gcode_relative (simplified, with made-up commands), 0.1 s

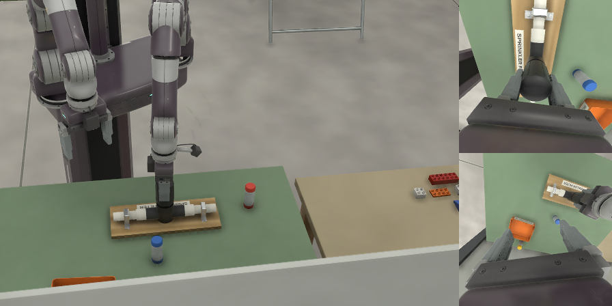R 376 -256 374, 0 0 -100, 0 100 0, 94. L 387 -48 126, -1 0 -100, 84 -54 0, 50. Base. Camera 1490 -719 1353, -59 48 -64, 59 80 6

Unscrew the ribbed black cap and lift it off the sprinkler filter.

T2 G91 G1 X-0.3 Y0.4 Z0.1 A0.0 B-0.1 C12.1 S40.9
